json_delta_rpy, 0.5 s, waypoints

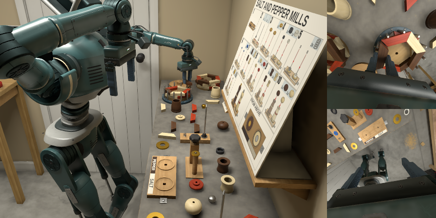R 300 -184 367, 0 0 -100, 0 -100 0, 110. L 323 581 97, 0 1 -100, -69 -72 -1, 23. Base. Camera 646 -853 662, -28 85 -45, 95 31 0

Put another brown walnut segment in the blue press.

{"right": {"position": {"x": -0.1, "y": -0.3, "z": -0.6}}, "left": {"position": {"x": -3.2, "y": 1.7, "z": -4.6}, "rotation": {"roll": -0.5, "pitch": 0.1, "yaw": -1.2}, "grip": 0.00}, "base": {"forward": 0.1, "left": -0.2, "turn_left": 0.0}}
